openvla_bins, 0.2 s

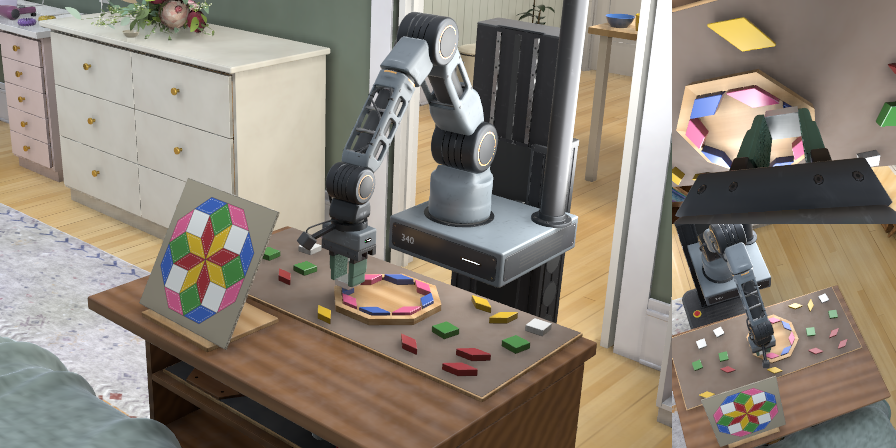R 23 99 1946, -2 93 36, -73 -26 63, 35. Camera 861, 1 -93 -36

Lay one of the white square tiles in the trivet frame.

137 135 124 128 128 128 76
